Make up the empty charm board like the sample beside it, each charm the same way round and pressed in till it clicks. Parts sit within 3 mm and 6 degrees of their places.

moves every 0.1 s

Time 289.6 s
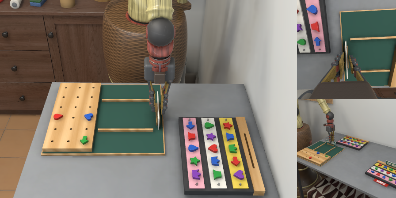C540 R510701484500600500400500499018e504554553

R500498501500500500482
hold
hold
R500499501
hold
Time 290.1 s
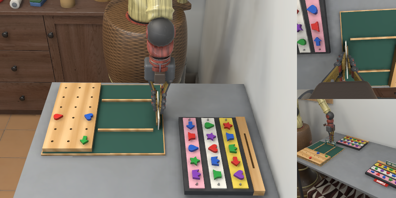C540 R510701484500600500400500499004e504554553

hold
hold
hold
hold
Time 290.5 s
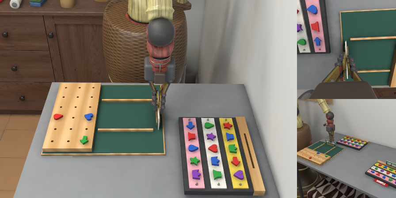C540 R510701484500600500400500499003e504554553

hold
hold
R500497501
R500495501
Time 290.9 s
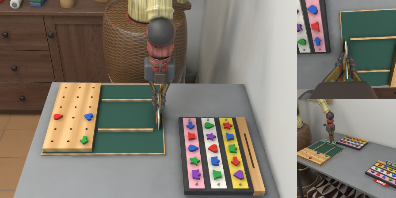C540 R510701484500600500400500499003e504554553

R501486501
R502476500
R512470492
R527471483
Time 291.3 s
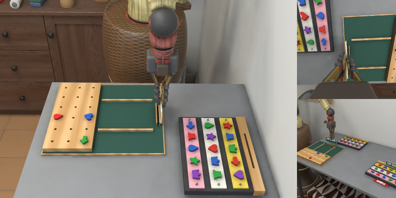C540 R514692482500600500400500499003e505551557

R541481474
R548492470
R550499470
R549499470499501500500
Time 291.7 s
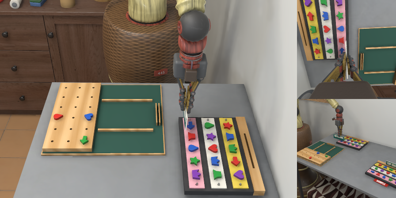C540 R534689470499600501400499499003e513554550

R548498470
R548498470
R549498469
R549499469
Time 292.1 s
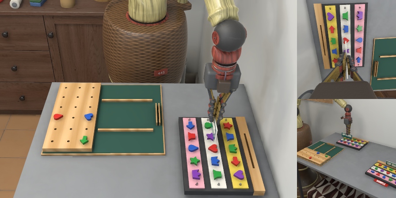C540 R554688457499600501400499500003e524563541

R548499469
R547499470499501499500
R543503473
R537508477
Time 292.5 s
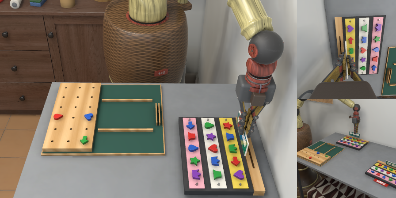C540 R574690444499600501400499501003e534574532

R523513485
R510516493
R501512499
R498504501
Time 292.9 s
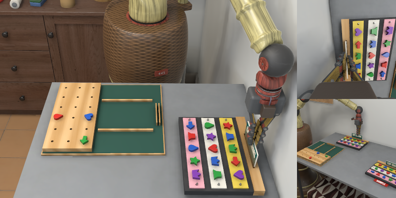C540 R579696441499600500400499501003e539582528

hold
hold
R499499500
hold
